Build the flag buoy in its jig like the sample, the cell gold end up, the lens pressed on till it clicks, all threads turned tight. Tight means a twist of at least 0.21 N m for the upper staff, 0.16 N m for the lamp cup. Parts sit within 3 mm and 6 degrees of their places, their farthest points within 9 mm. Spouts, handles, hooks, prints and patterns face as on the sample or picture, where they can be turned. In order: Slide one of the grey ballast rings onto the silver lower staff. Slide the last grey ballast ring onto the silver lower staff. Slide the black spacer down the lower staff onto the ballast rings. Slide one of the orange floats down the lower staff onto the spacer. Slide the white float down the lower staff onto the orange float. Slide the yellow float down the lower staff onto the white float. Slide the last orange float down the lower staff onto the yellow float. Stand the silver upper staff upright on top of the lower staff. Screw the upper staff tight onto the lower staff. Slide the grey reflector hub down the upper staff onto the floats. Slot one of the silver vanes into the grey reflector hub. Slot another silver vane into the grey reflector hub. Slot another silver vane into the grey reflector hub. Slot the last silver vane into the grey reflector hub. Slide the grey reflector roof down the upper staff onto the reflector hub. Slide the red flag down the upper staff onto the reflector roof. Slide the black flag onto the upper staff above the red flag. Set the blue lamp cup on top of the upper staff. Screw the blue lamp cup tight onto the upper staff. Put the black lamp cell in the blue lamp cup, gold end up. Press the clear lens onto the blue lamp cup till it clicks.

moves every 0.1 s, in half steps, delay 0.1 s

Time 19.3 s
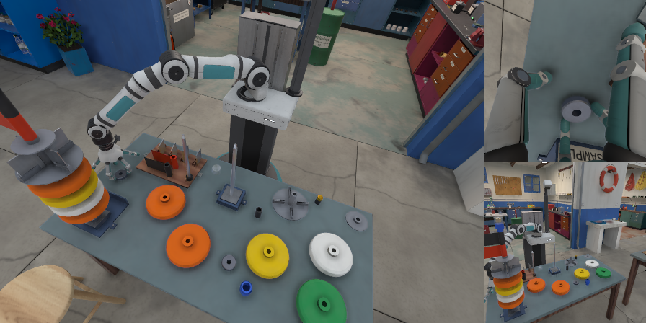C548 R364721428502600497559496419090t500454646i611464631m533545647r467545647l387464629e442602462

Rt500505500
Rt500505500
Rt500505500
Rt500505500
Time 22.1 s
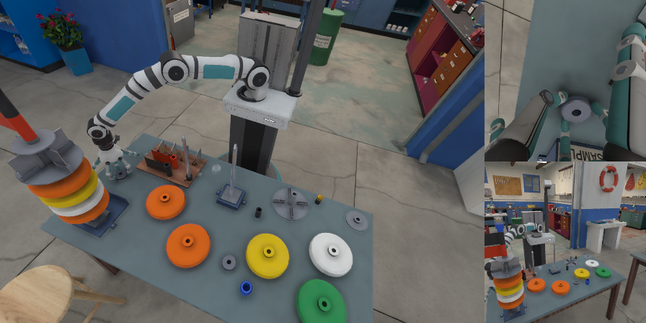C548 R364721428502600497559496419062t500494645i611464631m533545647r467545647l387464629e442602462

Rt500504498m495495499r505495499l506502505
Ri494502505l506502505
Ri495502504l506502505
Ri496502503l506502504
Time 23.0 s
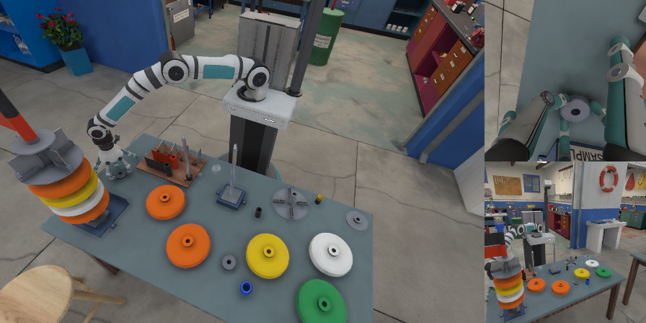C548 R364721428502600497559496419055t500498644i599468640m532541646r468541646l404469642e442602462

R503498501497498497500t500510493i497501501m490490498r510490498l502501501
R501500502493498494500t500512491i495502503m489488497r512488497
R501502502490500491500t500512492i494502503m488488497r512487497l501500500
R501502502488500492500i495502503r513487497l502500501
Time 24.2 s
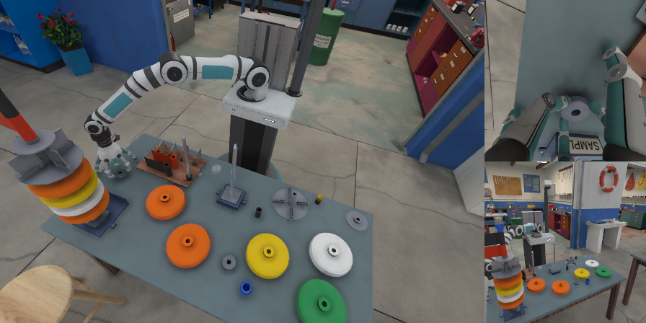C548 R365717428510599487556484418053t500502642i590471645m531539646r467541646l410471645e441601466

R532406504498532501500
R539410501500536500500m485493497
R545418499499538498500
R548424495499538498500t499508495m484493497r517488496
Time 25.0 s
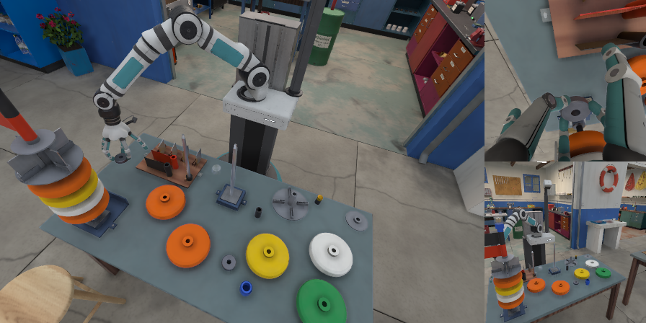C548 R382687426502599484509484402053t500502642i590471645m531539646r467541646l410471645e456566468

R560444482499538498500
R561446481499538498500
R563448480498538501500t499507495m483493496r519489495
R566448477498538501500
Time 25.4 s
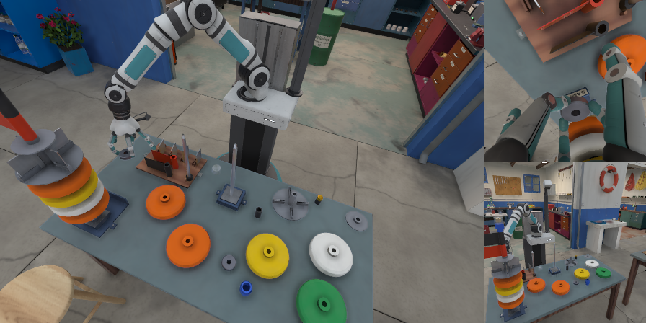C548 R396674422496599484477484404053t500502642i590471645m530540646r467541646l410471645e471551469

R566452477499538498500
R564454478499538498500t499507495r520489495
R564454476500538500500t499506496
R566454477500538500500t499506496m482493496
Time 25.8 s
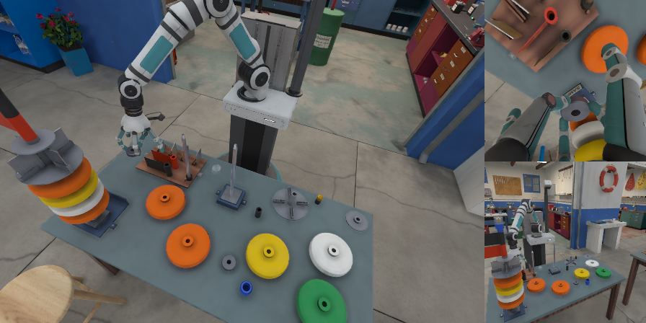C548 R410665417492599486451484414053t500502642i590471645m530539646r467541646l410471645e484542470

R566454477498540501500t499506496r521489495
R566454477497540499500t499506496
R565454480499538498500t499506496
R561458481500536500500t498506496
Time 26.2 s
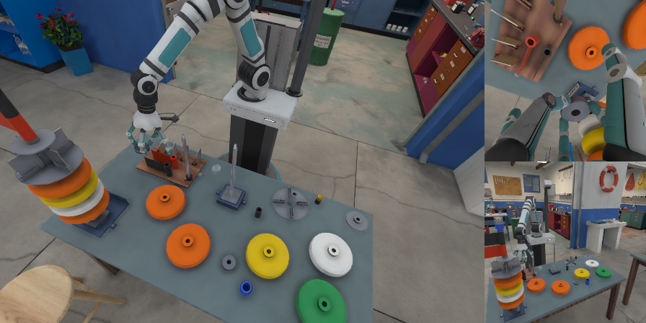C548 R422657412489599488431484429053t500501642i590471645m530539646r467541646l410471645e493538472

R552464485498530501500t498506496r522489495
R543470489498524501500t498506496
R527478493500518500500t498506496r522489494
R517486495499510498500t498505496m481493495
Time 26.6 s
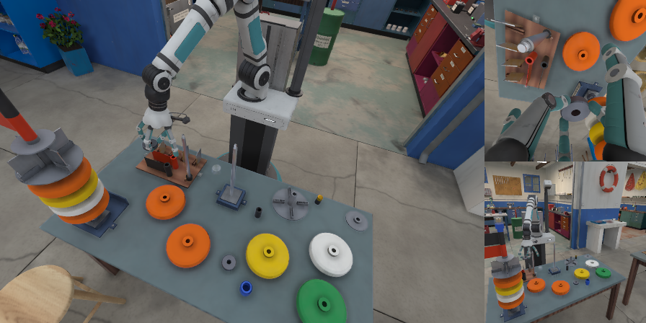C548 R432651409486599491418483445053t500501642i590471645m531539646r467541646l410471645e502534475

R508492499499504498500t498505496r523489494
R504494500498502501500t498505496
Rt498505497
Rt498505497
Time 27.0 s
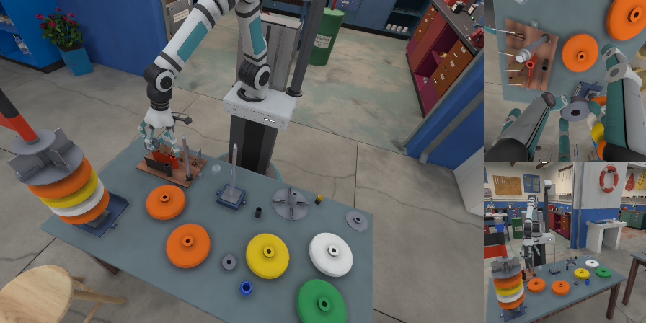C548 R434650408486599491416483448052t500501642i590471645m530539646r467541646l410471645e503534475

Rt498505497
Rt498505497
Rt498505497m480494496
R502496504t498505497
R505494502500502500500t498505497
R513490499500506500500t498505497r524490494
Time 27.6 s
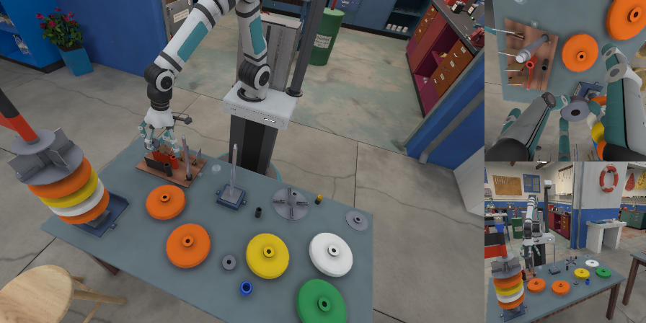C548 R434650408486599491416484448052t500501643i590471645m530539646r467541646l410471645e503534475

R526482494499516503500t498505497m480494495
R543472489499524503500t498505497
R557466485500530500500t498505497r524491494
R563464485500536500500t498505497
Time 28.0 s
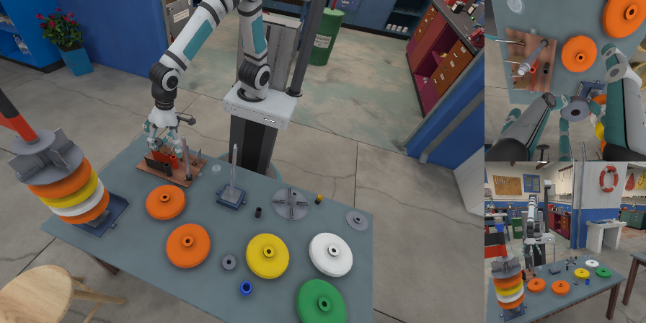C548 R439647407485599493411483457052t500501643i590471645m530539646r467541646l410471645e507533477

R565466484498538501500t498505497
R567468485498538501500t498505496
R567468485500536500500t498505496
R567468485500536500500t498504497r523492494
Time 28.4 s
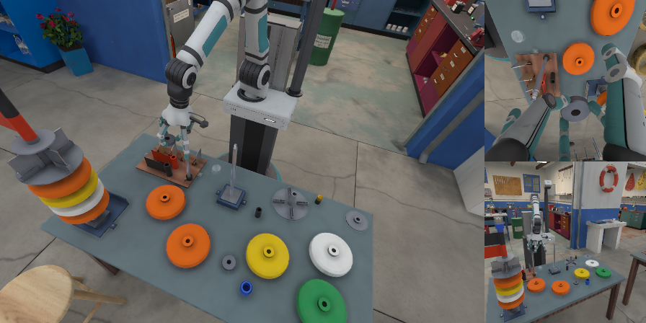C548 R453640403483599497403483483052t500501643i590471645m530539646r467541646l410471645e513531481

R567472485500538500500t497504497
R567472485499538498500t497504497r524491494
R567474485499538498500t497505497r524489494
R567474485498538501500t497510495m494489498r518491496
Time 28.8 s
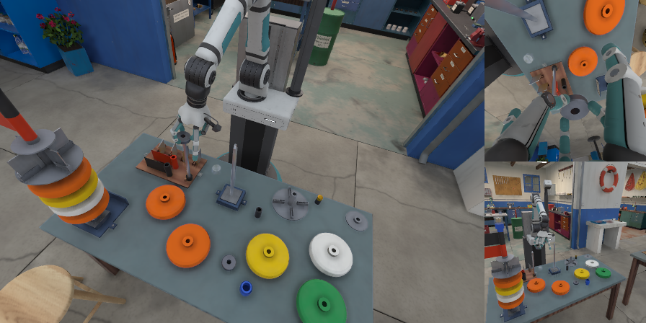C548 R469634399483599502402483513041t500502641i590471645m518537644r481538644l410471645e518530483

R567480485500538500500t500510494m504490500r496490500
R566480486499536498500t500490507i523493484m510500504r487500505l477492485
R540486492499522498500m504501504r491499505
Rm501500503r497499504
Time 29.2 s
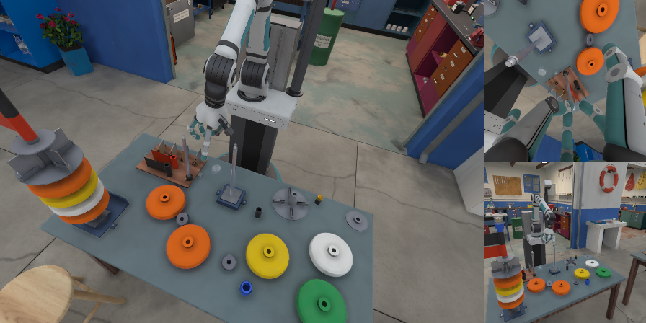C548 R482630396484599506408483536035t500508639i595469642m520528644r482529643l405469642e519530483

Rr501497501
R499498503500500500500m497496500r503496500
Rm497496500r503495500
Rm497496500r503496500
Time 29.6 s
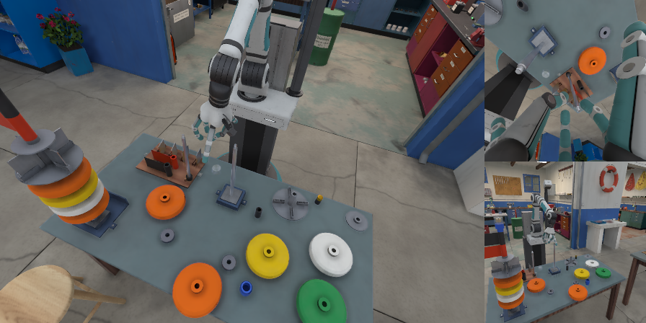C548 R484629396484599506410483539033t500496647i612464630m521528647r480528647l388464630e519530483

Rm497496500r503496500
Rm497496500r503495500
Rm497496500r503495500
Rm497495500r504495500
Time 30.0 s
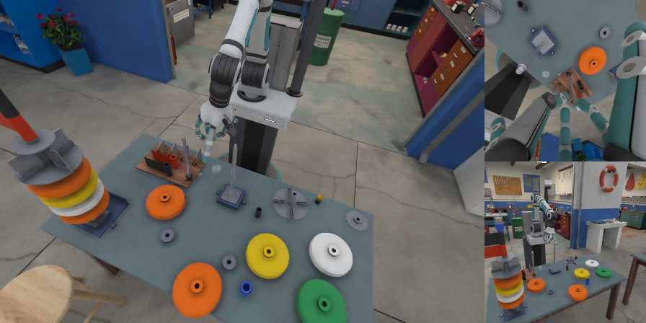C548 R484629396484599506410483539025t500496647i612464629m517523647r483523647l388463630e519530483

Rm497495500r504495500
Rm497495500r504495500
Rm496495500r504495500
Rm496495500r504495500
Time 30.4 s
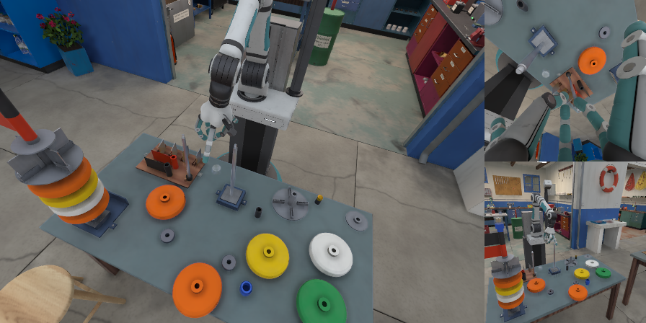C548 R484629396484599506410483539015t500496647i612464629m513517647r488516647l388463630e519530483

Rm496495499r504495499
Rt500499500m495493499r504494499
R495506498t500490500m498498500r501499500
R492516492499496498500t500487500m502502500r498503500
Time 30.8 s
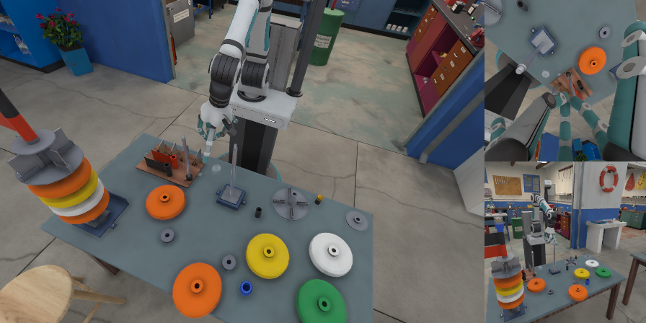C548 R484629396484599506410483539005t500495647i612464629m508511647r492510647l388463630e519530483

R483534481499492498500t500486500m504507500r495507500
R475554467499490498500t500488500m506509500r494509500
R467570457498486496500t500488500m507510500r493510500
R465580452498484494500t500489500m507510500r493510500
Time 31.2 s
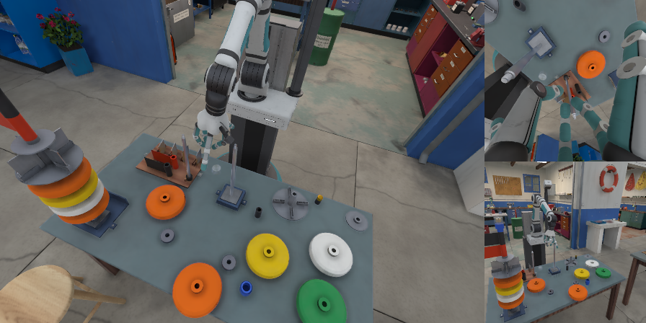C548 R480638390485599505407484534027t500478647i612464629m513518646r488517647l388463630e516532472

R462582451498484496500t500489500m507509500r493510500
R464584450497484497500t500489500m507509500r493510500
R464582450497484497500t500489500m507509500r493510500
R464582450498484496500t500489500m507510500r493509500
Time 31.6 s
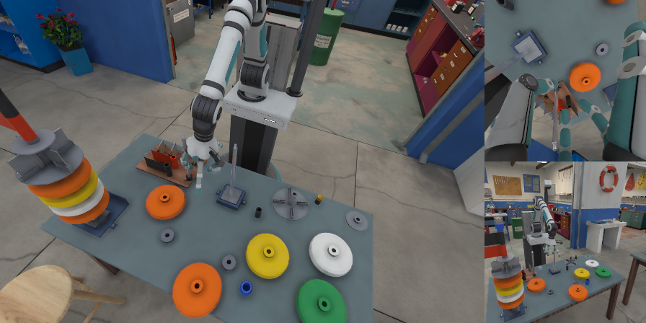C548 R473656379488599503403488523056t500463647i612464629m521529646r479529646l388463630e508540456

R464582450498484496500t500489500m507510500r493509500
R462584451498482494500t500489500m507510500r493509500
R463582453498482494500t500489500m507509500r493510500
R464582450497484497500t500489500m507509500r493510500
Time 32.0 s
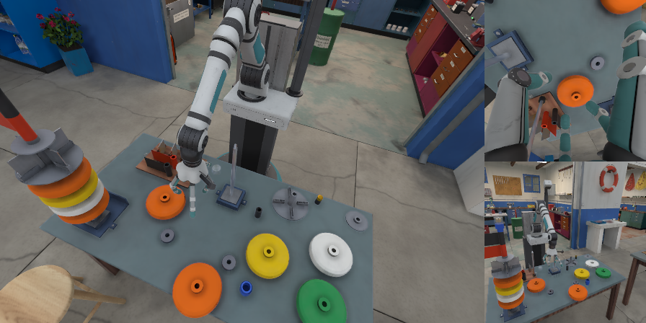C548 R466672369491600502401491512081t500451647i612464629m528539647r472539647l388463630e502549444

R464582450497484497500t500489500m507509500r493509500
R464582450498484496500t500493500
R465580452498484496500
R468576455498486496500
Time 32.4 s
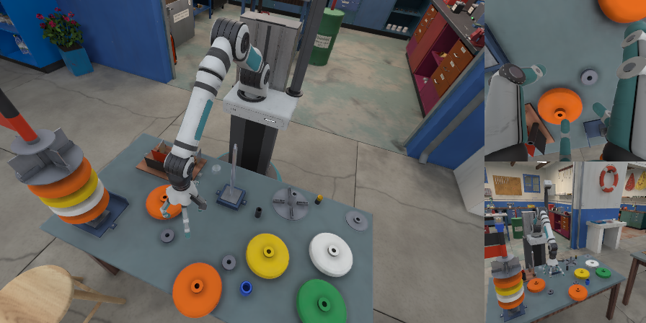C548 R458692357494600501400494499108t500438647i612464629m536550647r464550647l388463630e493568428

R473562461499488498500
R479548470499490498500
R485532480497492499500
R490518491
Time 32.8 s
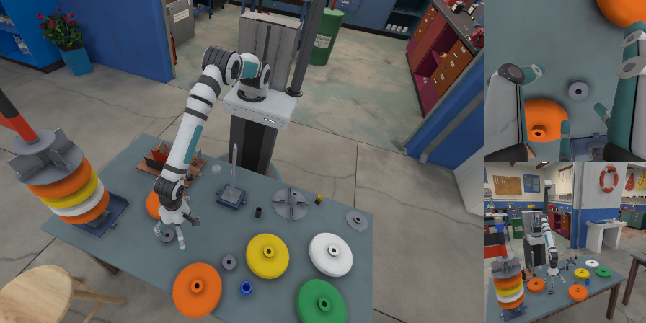C548 R452705349497600500401497490109t500437647i612464629m537550647r463550647l388463630e488581422

R497506497
R497502499500500500500
hold
hold
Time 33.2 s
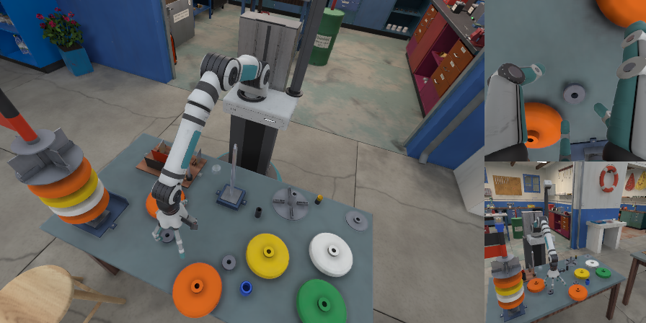C548 R451707348497600500401497489109t500437647i612464629m537550647r463550647l388463630e488583421

R501498502
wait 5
R497498503
hold
hold
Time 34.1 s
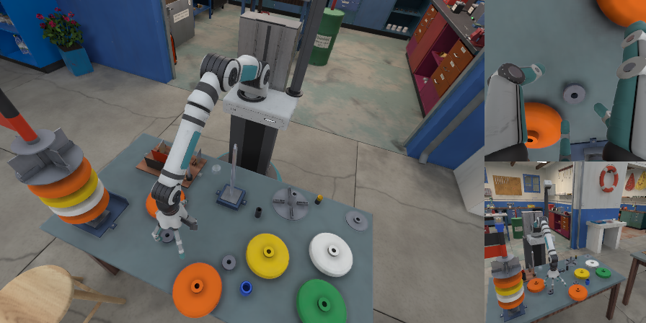C548 R451708348497600500401497489109t500437647i612464629m537550647r463550647l388463630e488583421

hold
R498510501
R496524502
R496536502500498500500
R498536501
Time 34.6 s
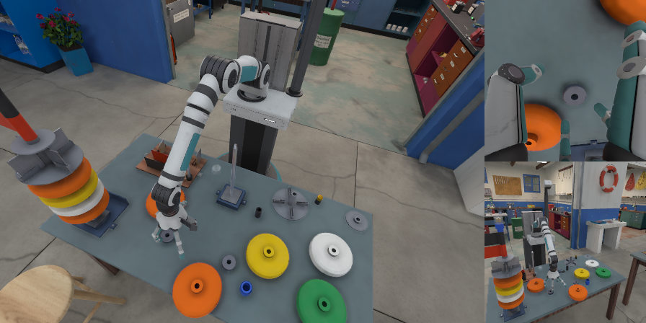C548 R451710348497600500401497489109t500437647i612464629m537550647r463550647l388463630e487585421

R498536501
R499534503
R499526503
R501516502
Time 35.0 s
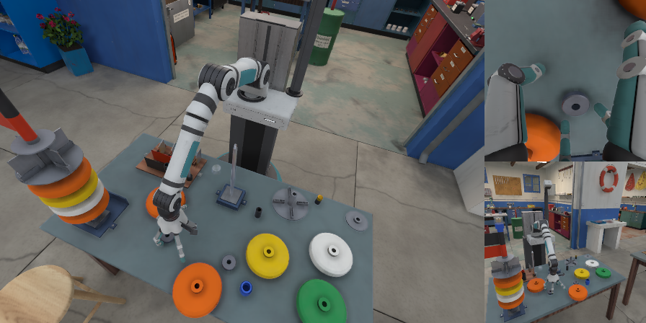C548 R450718348497600500401497488109t500437647i612464629m537550647r463550647l388463630e486591419

R500508500
hold
R499500503
Rt500502500m499499500r501499500
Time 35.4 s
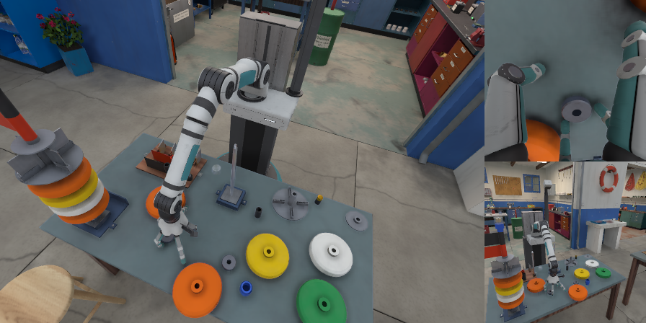C548 R450721347497600500401497488109t500437647i612464629m537550647r463550647l388463630e486593418

Rt500505500m497496500r503496500
hold
Rt500504500m497496500r503496500
Rt500505500m497496500r503496500
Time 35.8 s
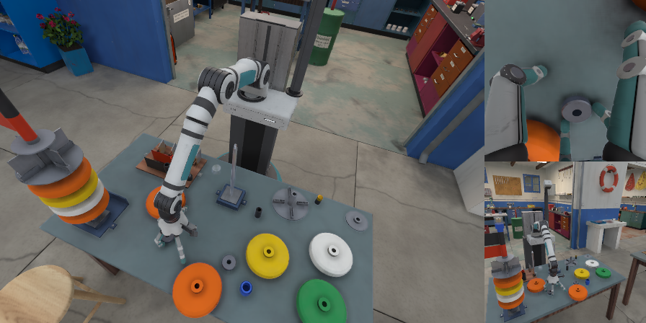C548 R450721348497600500401497488101t500442647i612464629m535547647r466547647l388463630e486593418

Rm497496500r503496500
Rt500505500m497496500r503496500
Rt500505500m500501500r503496500
Rt500505500m500501500r500501500
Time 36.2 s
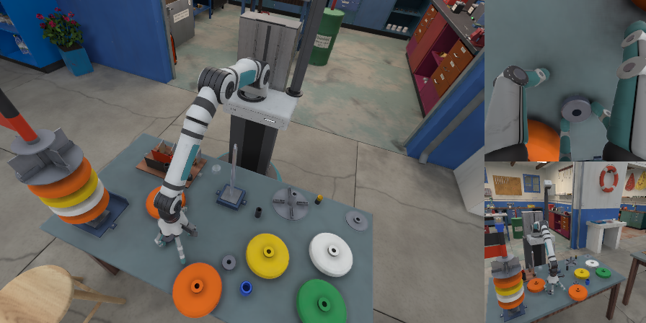C548 R450721348497600500401497488091t500448647i612464629m533545647r468543647l388463630e486593418

Rt500505500r500501500
Rt500505500
Rt500505500
Rt500505500
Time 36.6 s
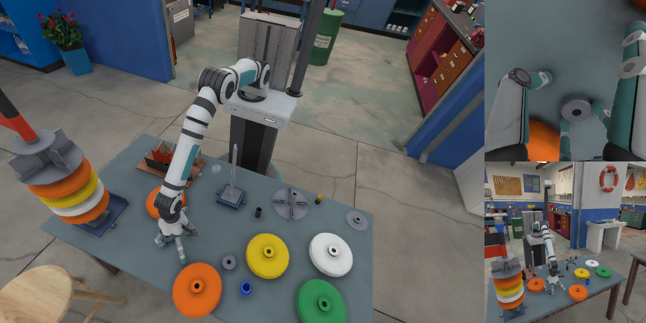C548 R450721348497600500401497488089t500454647i612464629m533546647r468544647l388463630e486593418

Rt500506500
Rt500506500
Rt500506500
Rt500506500
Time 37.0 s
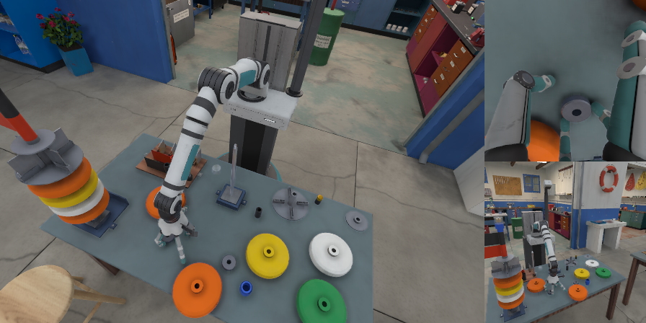C548 R450721348497600500401497488084t500461647i612464629m533546647r468544647l388463630e486593418

Rt500506500
Rt500506500
Rt500505500
Rt500505500
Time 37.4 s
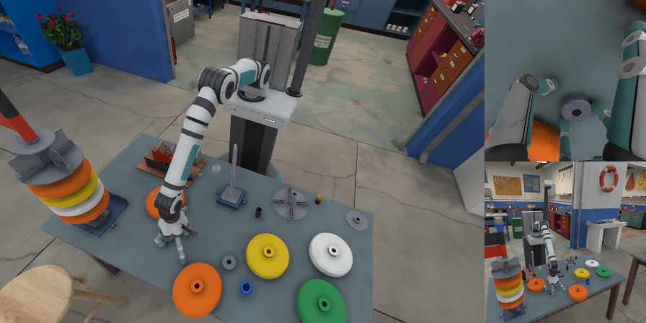C548 R450721348497600500401497488079t500469647i612464629m533546647r468544647l388463630e486593418

Rt500505500
Rt500505500
Rt500505500
Rt500506500
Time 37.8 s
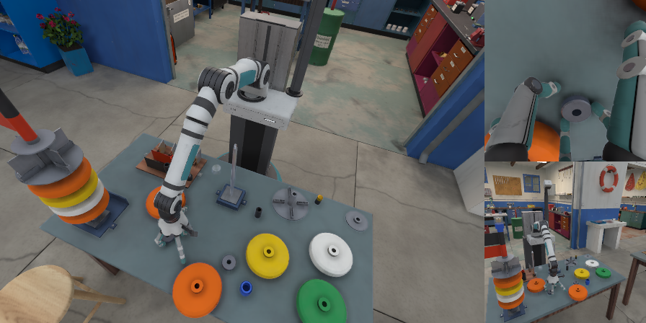C548 R450721348497600500401497488075t500475647i612464629m533546647r468544647l388463630e486593418

Rt500506500
Rt500506500
Rt500506500
Rt500506500
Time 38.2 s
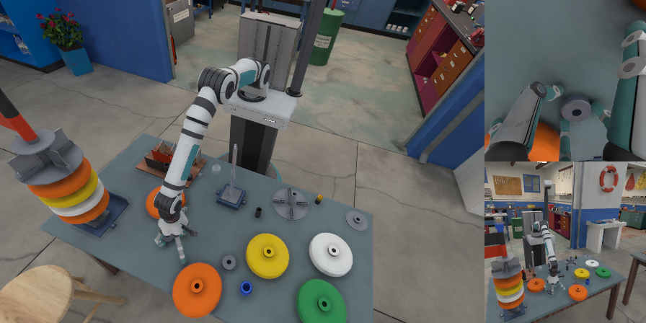C548 R450721348497600500401497488070t500482647i612464629m533546647r468544647l388463630e486593418

Rt500506500
Rt500506500
Rt500506500
Rt500506499
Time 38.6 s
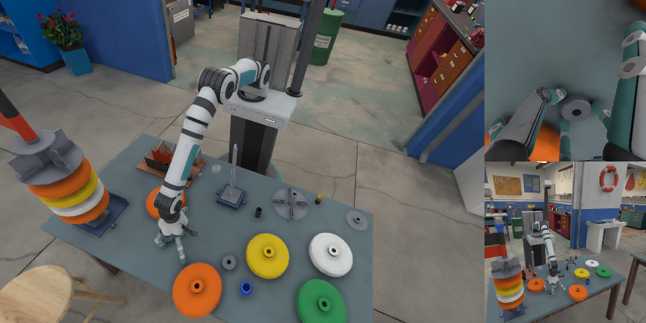C548 R450721348497600500401497488065t500490647i612464629m533546647r468544647l388463630e486593418

Rt500502499m499499500r501499500
Rt500503497i498500502m497497499r503497499l502501502
Rt500505496i494502505m495494499r505494499l505502505
Rl506502505
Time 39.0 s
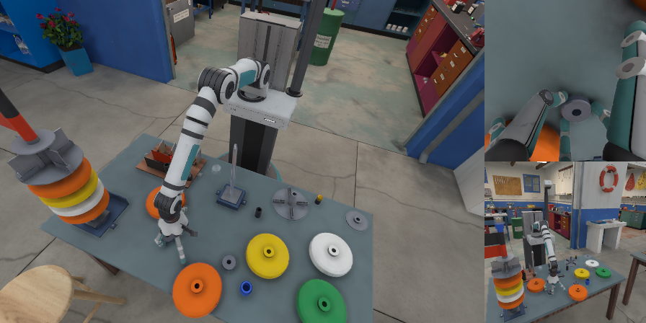C548 R450721348497600500401497488060t500495645i612464630m533544646r468543646l389464630e486593418

Rt500504498i494502505m495495499r505495499l506502505
Ri494502505m495496500l506502505
Ri494502505l506502505
Ri494502504l506502505
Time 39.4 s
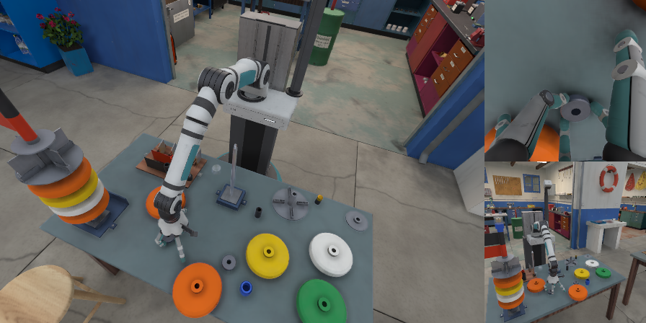C548 R450721348497600500401497488055t500497644i604466637m532542646r469540646l396466637e486593418

Ri494502504l504501502
Ri493502504l502500501
Ri493502504l502500501
Rl505502503
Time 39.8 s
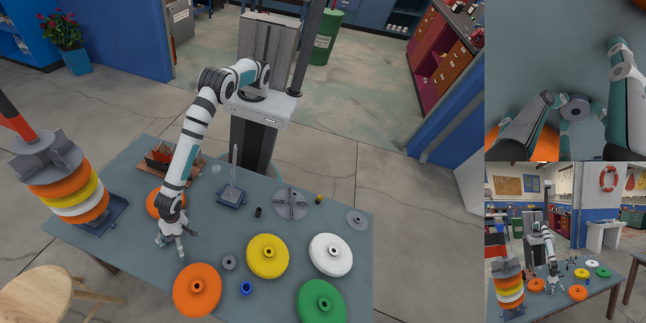C548 R450721348497600500401497488055t500497644i596469642m532542647r469540646l401468640e486593418

Rt500505497i496501502m494495499r506495499l504501502
R501500502499500503500t500510494i498501501m491490498r510491498l502501501
R503502501497500508500t500512492i498501501m489488497r511488497l502501501
R503502501498500512500t500513492i498501501m488487497r512488497l503501502
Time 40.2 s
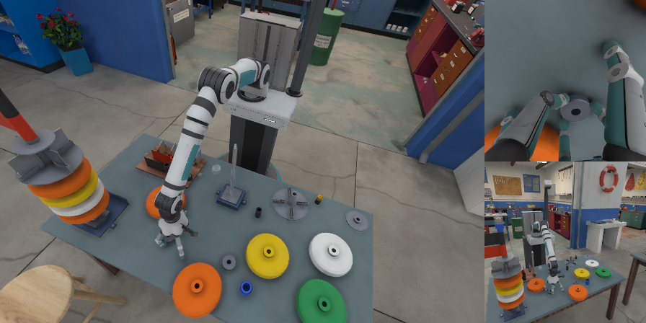C548 R450721348495600499401495488053t500499643i592470644m532542646r469539646l405469642e486592418

R501504502499500513500t500511493
R501502502498500512500m487486496r513490497l503501501
R501502502499500507500t500509494m486486496l501500500
R499502503500500504500
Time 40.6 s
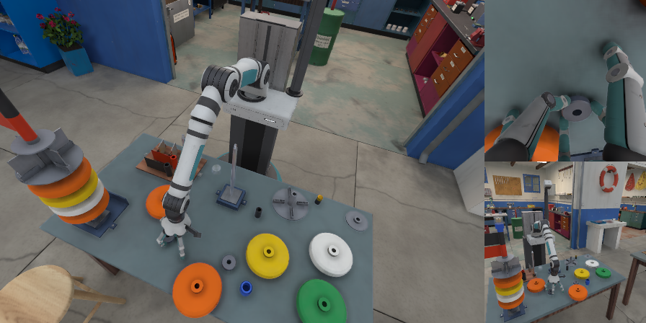C548 R451722348487599498402487489052t500501642i591470644m533541647r469537646l407470643e489591418

R499500503i498501501m485487496r514491497l504501502
R501492502
R501480502
R498474501t500508494m484487496r515492496
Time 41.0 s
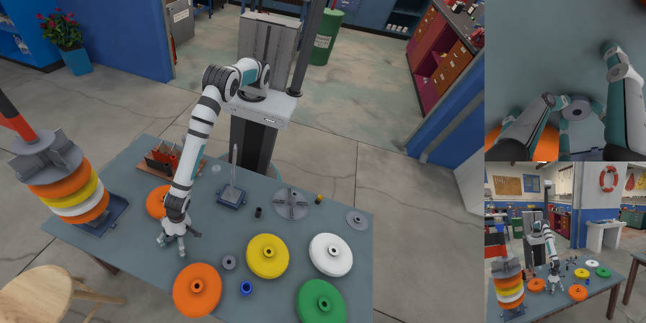C548 R451721348486599498402486488052t500501642i590471645m533541647r470537647l409470645e489590418

R498476501
R501482502
R501488502501500502500t500508495m483488496r516493496l501501500
hold
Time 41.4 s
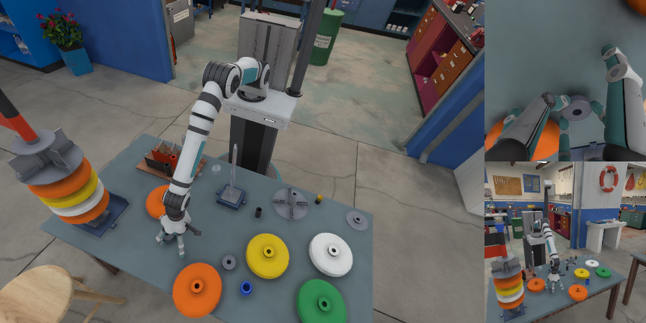C548 R451718348486599498402486489052t500501642i589471645m533541647r470538646l410470645e490587419

hold
hold
R504486505498496501500
R510474509498488501500m482489496r517494496
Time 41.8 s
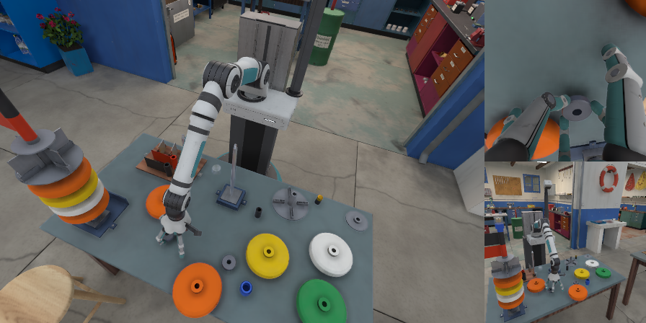C548 R451717348486599499402486488052t500501643i589471645m533541647r470538647l411471645e490587419

R518454517499478503500
R525442524501470502500
R525432529500466500500
R523432534500462500500t501507495m481489495r518493495
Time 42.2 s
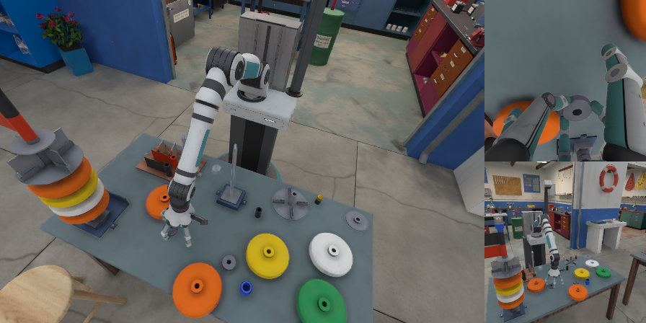C548 R455708351485599496405485471052t500501642i589471645m533541647r470538647l411471645e492578422

R517432536500462500500
R515434537500462500500
R512434538500462500500t501506496m480489495
R512436540500462500500
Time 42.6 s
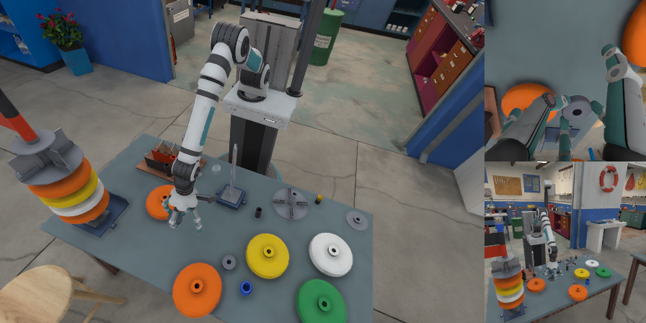C548 R459695358487599491417485446052t500501642i589471645m533541646r470538646l411471645e495563431

R512436540500462500500
R512436540500462500500t501506496m479489495r519494496
R512436538501462502500t501506496
R510436539501462502500t501506496r519494495
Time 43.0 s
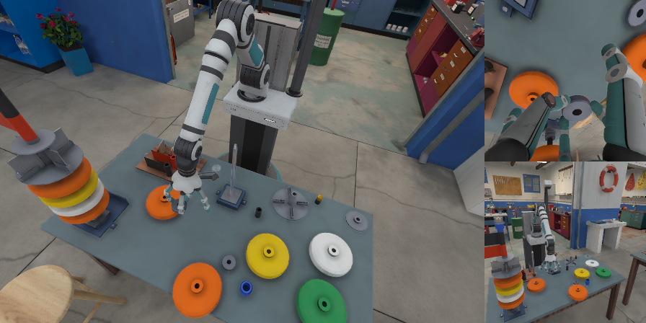C548 R462682367490599488436485425052t500501643i589471645m533541647r470538646l411471645e498552441

R510436539500460500500t501506496m478489494r520494495
R510436539500460500500t501505496
R510436539500462500500t501505496
R510436539500462500500t501505496
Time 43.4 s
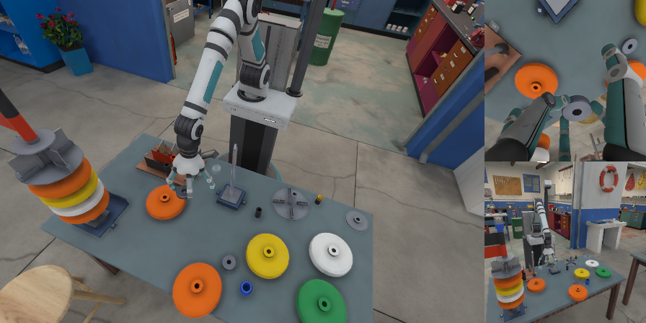C548 R464669374493599486461484409052t500500643i589471645m533541646r470538646l411471645e502543453

R510436539500462500500t501505497
R512436538502462499500t501505497
R515436537500462500500t501505497m477490494
R520436537500462500500t501505497r521494495
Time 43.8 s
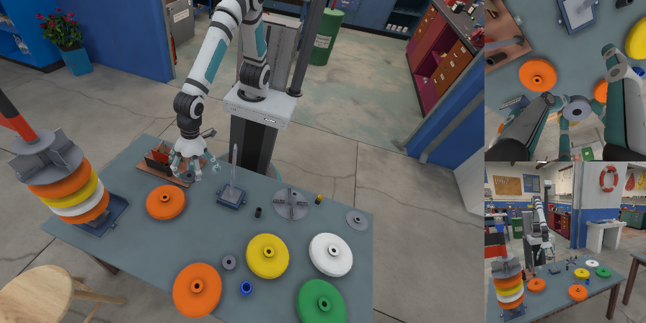C548 R467656382498599485487485402051t500500643i589471645m533541646r470538646l411471645e507536464

R522436537500460500500t501505497
R525438535499460498500t501505497m477491495
R531438533499462498500t501505497
R537438532500462500500t501505497
